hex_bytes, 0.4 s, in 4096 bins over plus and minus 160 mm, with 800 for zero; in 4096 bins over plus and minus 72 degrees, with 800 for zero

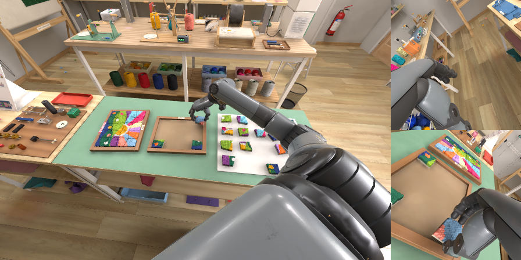R 24 568 549, 0 100 0, -99 0 14, 42, tips 17 17 124, 26 76 125, 6 75 125, -14 43 57. L -632 324 46, 0 100 -1, 99 1 15, 96, tips 17 13 122, 29 -106 123, 6 -107 125, -18 -107 121. Base. Head -31 50. Camera 632, 0 77 64, 100 0 0

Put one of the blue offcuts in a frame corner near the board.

7E486B8288027F5790B71800800800800800800800800800800800800800800800800800800000800800800800800800800800800800800800800800800800800
